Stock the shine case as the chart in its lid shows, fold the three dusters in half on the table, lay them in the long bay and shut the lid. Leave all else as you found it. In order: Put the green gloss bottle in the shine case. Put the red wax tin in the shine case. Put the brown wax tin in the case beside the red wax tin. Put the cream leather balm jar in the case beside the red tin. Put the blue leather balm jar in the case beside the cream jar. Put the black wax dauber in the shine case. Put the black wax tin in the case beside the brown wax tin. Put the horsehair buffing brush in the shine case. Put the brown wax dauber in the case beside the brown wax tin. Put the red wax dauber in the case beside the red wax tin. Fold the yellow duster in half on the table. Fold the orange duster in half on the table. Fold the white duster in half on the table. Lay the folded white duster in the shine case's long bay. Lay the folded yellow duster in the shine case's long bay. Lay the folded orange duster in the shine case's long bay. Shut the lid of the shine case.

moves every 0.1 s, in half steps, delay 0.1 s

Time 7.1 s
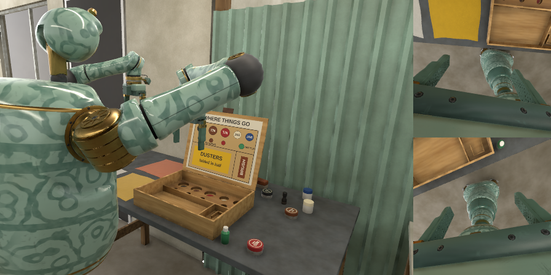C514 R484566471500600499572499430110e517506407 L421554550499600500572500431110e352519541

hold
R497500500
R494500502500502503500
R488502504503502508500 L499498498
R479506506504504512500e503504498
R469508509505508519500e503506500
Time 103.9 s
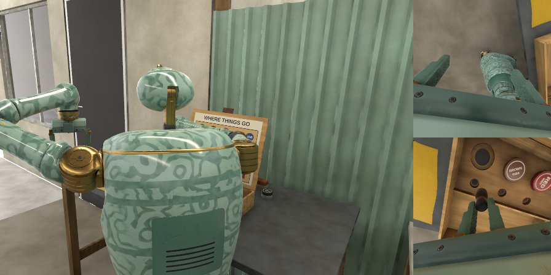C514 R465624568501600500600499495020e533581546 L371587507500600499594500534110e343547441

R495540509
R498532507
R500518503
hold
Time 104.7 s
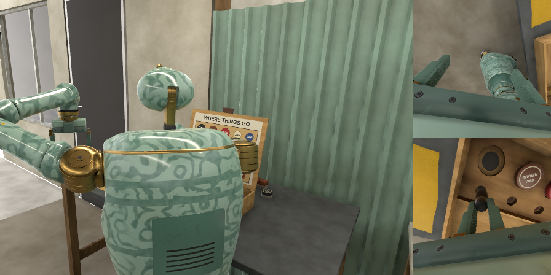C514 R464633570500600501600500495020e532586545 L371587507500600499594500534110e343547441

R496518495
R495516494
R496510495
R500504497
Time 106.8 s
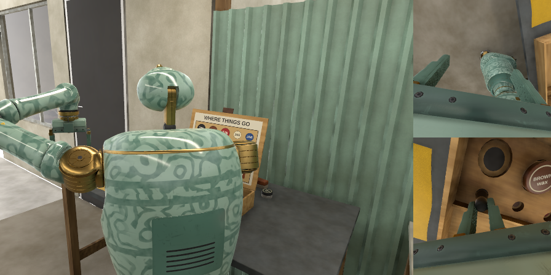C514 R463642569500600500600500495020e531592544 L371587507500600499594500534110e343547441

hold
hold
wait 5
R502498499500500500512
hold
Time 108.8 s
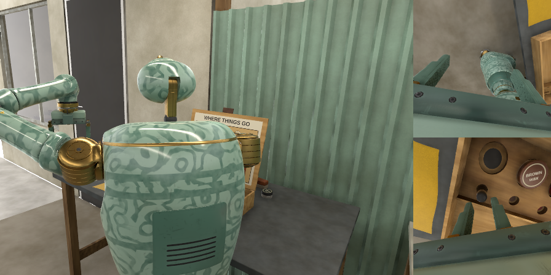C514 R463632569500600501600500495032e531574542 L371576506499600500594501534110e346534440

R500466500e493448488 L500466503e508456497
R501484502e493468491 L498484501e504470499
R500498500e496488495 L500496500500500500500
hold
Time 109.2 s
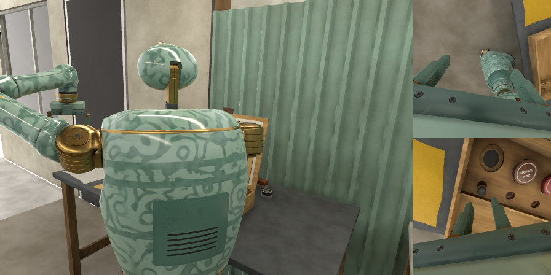C514 R463626569500600501600500495032e529567540 L371571506500600499594501534110e347527439

hold
R502496499500500500500
hold
R509496495
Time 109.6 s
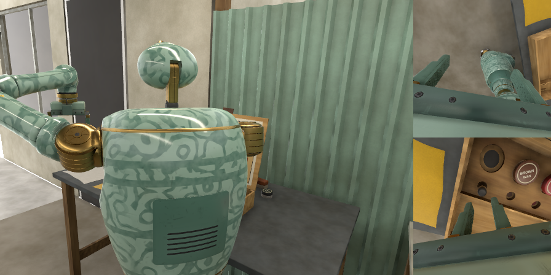C514 R463626569500600501600500495032e530567540 L371571507500600499594501534110e347528439

R518496491
R531496484
R541496478500500500503
R550496474
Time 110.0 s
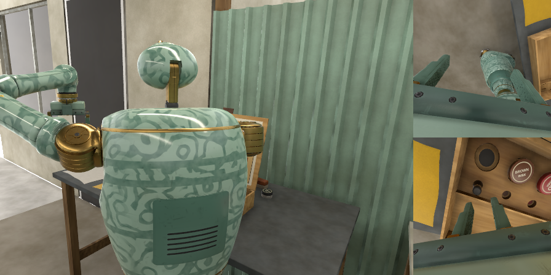C514 R466626567500600501600500495032e534566540 L371571507500600499594501534110e347528439

R560494469
R569494465
R576494461
R579494459
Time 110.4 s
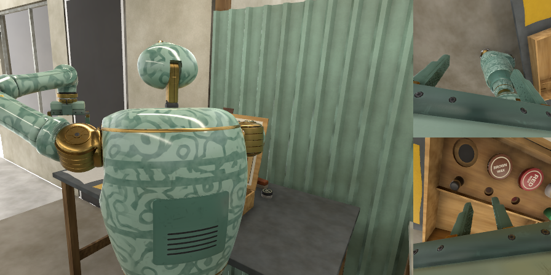C514 R481625560500600501600500495035e553565537 L371571507500600499594500534110e347528439

R579494459497500500503
R579494459
R579494459499500498504
R581494460
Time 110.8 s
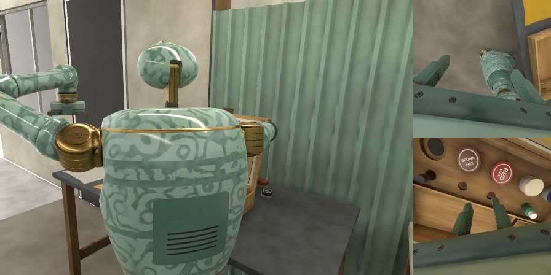C514 R495624552500600501600501495035e566564533 L371571507500600499594500534110e347528439

R581496460497502500505
R579496459
R581496458499500498500
R581496460
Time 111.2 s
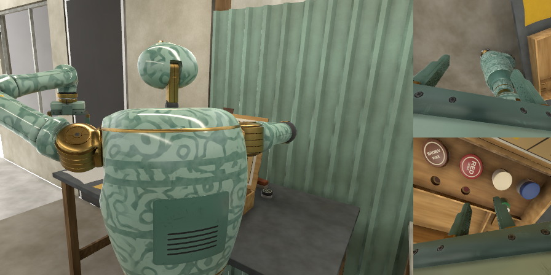C514 R512623544499600500600501494040e582562522 L371571507500600499594500534110e347528439

R581496460
R581498460
R582500459
R582500459
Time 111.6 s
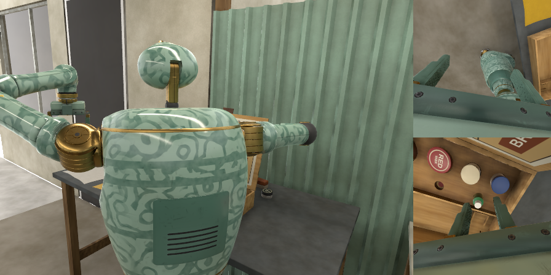C514 R529622536500600500600500495040e596559507 L371571507500600499594500534110e347528439

R581498460
R581498460
R581500460
R581500460
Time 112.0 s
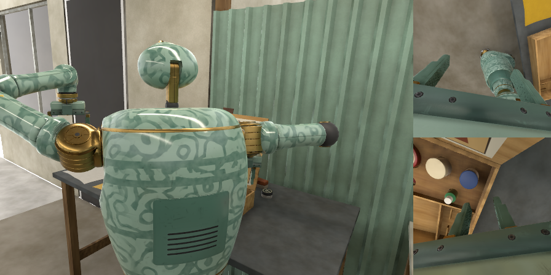C514 R549622526499600500600501495040e608553481 L371571507500600499594500534110e347528439

R581500460e514486401
R580500463e507492404
R579500464499500498503e502490410
R574500475499498498500e498492426
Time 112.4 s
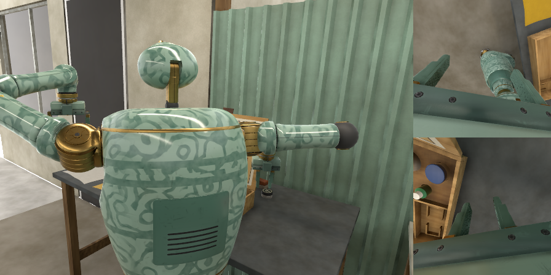C514 R566622518499600500600501495041e610551460 L371571507500600499594500534110e347528439

R569502492499496498508e496498455
R564506514499486498500e500506480 L500500500
R557508532500476500509
R551508549500468500500
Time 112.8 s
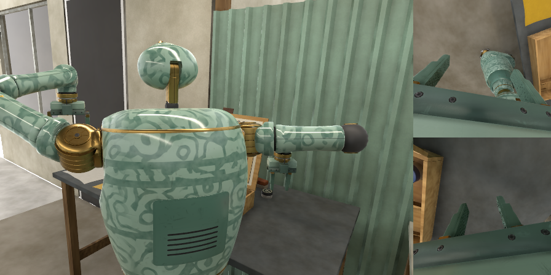C514 R579623517500600500600500500051e609551454 L371571506500600499594501534110e347528439

R548510562500466497507
R543510565500468497500
R538510562502470499505e501518547
R533508553502474499500e499518544
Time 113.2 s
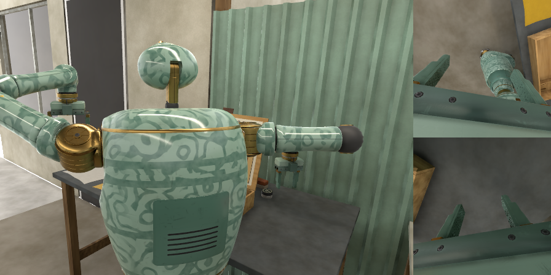C514 R590625531500600499597501526072e610554464 L371571507500600499594501534110e347528439

R530506545502478499503
R524504537502482499500
R518502529502486499500
R508502517
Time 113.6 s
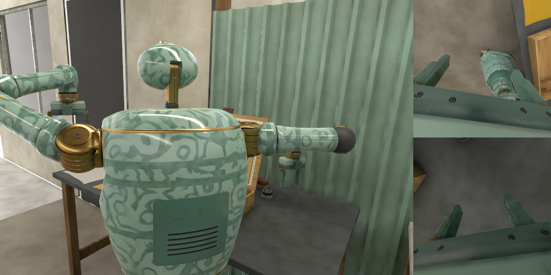C514 R596627540500600500592500539075e610556470 L371571507500600499594501534110e347528439

hold
R501500502
R500498500500500500500
hold
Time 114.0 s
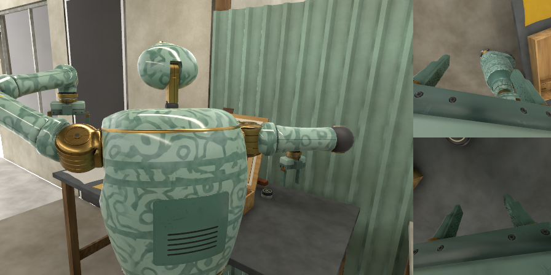C514 R597627542500600500591500542075e609556472 L371571507500600499594501534110e347528439

hold
R498502504
R496506511
R492510519
R488512527500498500500
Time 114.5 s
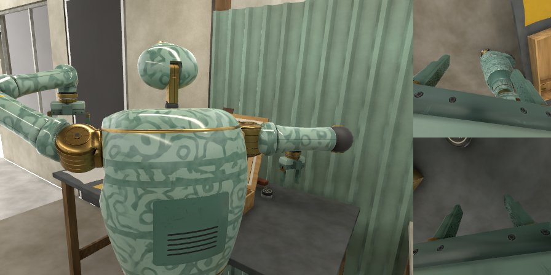C514 R596628543500600500591500542075e609556473 L371571507500600499594501534110e347528439

R486516534
R482520539
R479520544
R474522548
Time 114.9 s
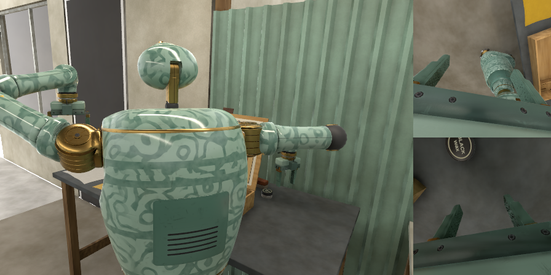C514 R593631550500600499590500543075e608556482 L371571507500600499594501534110e347528439

R471522548
R465520547
R462518542
R459518539
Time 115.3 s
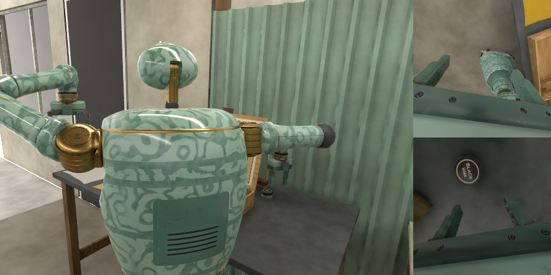C514 R587636560500600499590500543075e604558493 L371571507500600499594501534110e347528439

R466524531
R476530521
R487534510
R495534504
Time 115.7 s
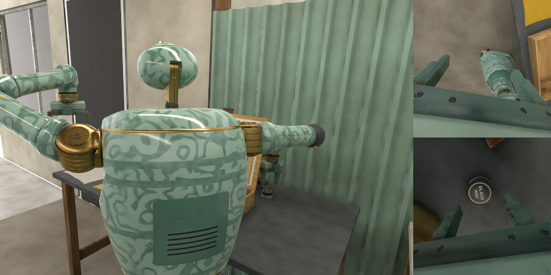C514 R579643567500600499590500543075e598561503 L371571507500600499594501534110e347528439

R500528500
R500522500
R502514499
hold
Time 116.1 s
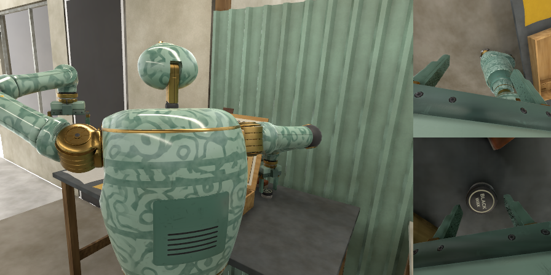C514 R579648568500600499590500543075e597562505 L371571507500600499594501534110e347528439

hold
R499498498500500500494
hold
hold
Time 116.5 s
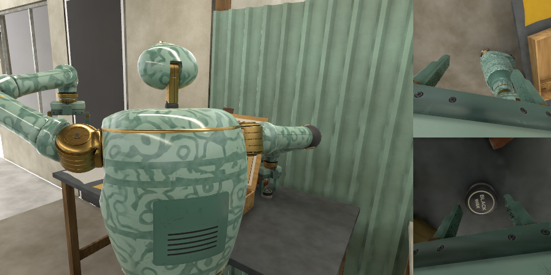C514 R579649567500600500590500543069e597562505 L371571507500600499594501534110e347528439

R500498500502500499494
hold
R500500500500500500494
hold
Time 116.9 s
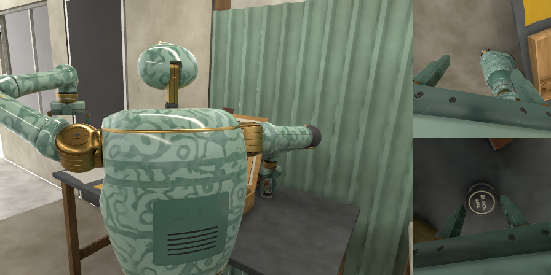C514 R579649568501600500590499543063e597562505 L371571507500600499594501534110e347528439

R502500499500500500494
R502498499
R502498499500500500494
hold
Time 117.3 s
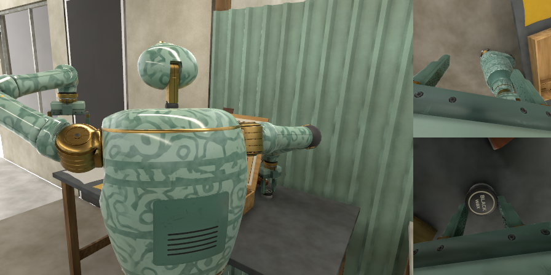C514 R579649568500600500590500543054e597562505 L371571507500600499594501534110e347528439

R500498500500500500494
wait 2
R499486498501500502500
R499474498
R504464495
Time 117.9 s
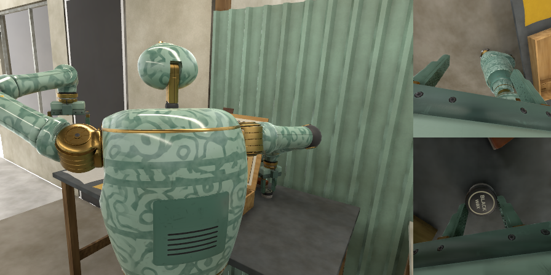C514 R579648568500600500590500543054e598562504 L371571507500600499594501534110e347528439

R507460487500502500500
R522462470500508500500
R536468455498512501500
R544470443498514501500
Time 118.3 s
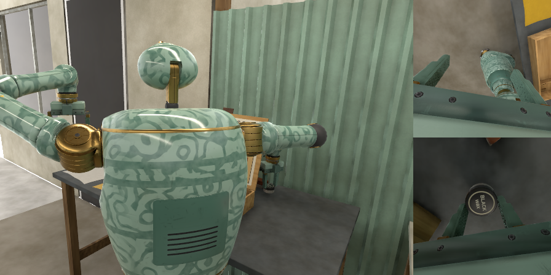C514 R581640565500600501591500541054e601559499 L371571507500600499594501534110e347528439

R548468435500516500500
R544468433500516500500e526494422 Le500500500
R537470431498516501500e521500423
R520472431498520501500
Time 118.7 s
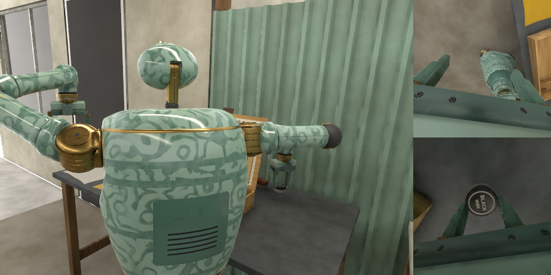C514 R592633550500600501596500529054e608557479 L371571507500600499594501534110e347528439

R502476428498524501500
R479478427500524500500
R463480425499526498500
R457482425498528501500
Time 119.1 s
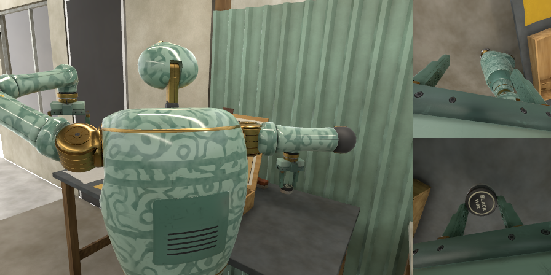C514 R592628537500600501599500515054e610555467 L371571507500600499594501534110e347528439

R454484424498528501500e497490444
R452484431498526501500e496490450
R448484442498524501500e496488462
R441488462498522501500
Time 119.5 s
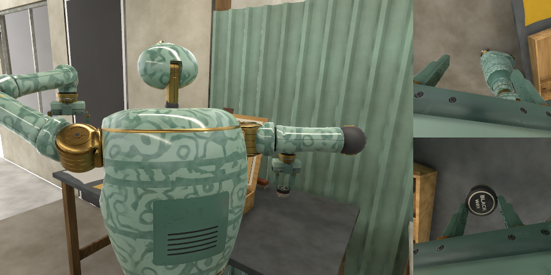C514 R583624521500600501600500494054e610552455 L371571507500600499594501534110e347528439

R435492487498518501500
R427496513498514501500
R422500530500512503500
R421500538501512502500
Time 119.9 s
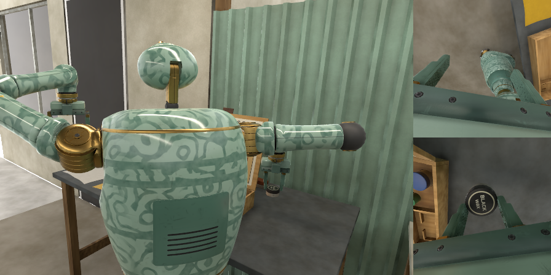C514 R567623518500600500598500479054e610550465 L371571507500600499594501534110e347528439

R421498541501510502500
R421498541501510502500
R421498541501510502500
R421500541500510500500
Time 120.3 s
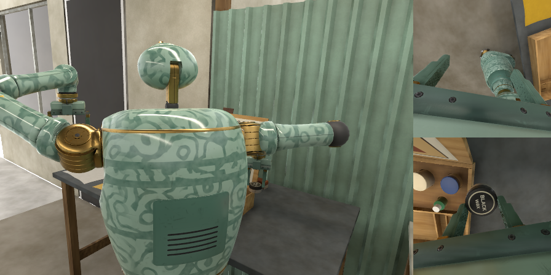C514 R552623526500600500596500472054e608553481 L371571507500600499594501534110e347528439

R421500541500512500500
R419498542501512502500
R419498542501510502500e446518587
R423500544501510502500e446508580
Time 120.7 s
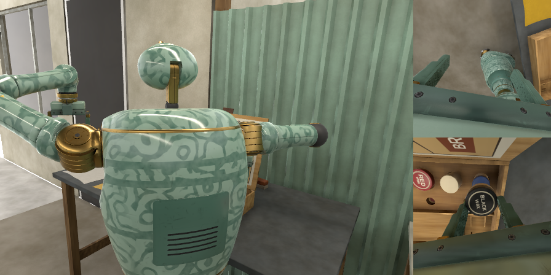C514 R535623535500600500593500464054e599559502 L371571507500600499594501534110e347528439

R427502546501510502500e442506572
R428504551501510502500e440512566
R428504553501508502500e434514561
R429504552501508502500
